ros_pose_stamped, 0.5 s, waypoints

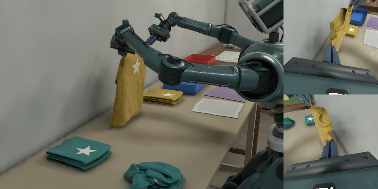R 650 -131 371, 40 72 -57, 92 -30 26, 3. L 651 114 368, 40 -72 -57, -91 -31 -26, 3. Base. Camera -110 1513 676, 41 -86 -30, -90 -43 0
right_pose: {position: {x: 0.6505, y: -0.1306, z: 0.3712}, orientation: {x: -0.680, y: -0.567, z: -0.432, w: 0.169}}
right_gripper: {position: 0.0032}
left_pose: {position: {x: 0.6511, y: 0.1136, z: 0.3680}, orientation: {x: 0.684, y: -0.561, z: 0.434, w: 0.169}}
left_gripper: {position: 0.0032}
base: {forward: 0.0000, left: 0.0000, turn_left: 0.000}

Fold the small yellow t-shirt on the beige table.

right_pose: {position: {x: 0.5738, y: -0.1316, z: 0.3173}, orientation: {x: -0.610, y: -0.670, z: -0.391, w: 0.163}}
right_gripper: {position: 0.0029}
left_pose: {position: {x: 0.5745, y: 0.1138, z: 0.3145}, orientation: {x: 0.613, y: -0.666, z: 0.393, w: 0.161}}
left_gripper: {position: 0.0016}
base: {forward: 0.0001, left: -0.0001, turn_left: 0.000}
